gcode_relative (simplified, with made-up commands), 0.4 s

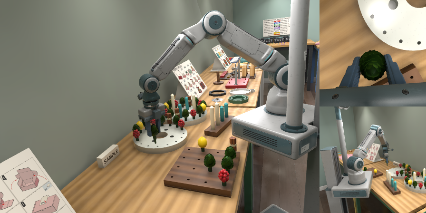R 326 530 129, 9 0 -100, 12 -99 1, 39. Base. Camera -549 968 559, 83 -46 -31, -52 -85 -12

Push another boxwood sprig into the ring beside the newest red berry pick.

G91 G1 X89.4 Y14.8 Z-1.5 A-0.2 B0.2 C0.6 S29.3
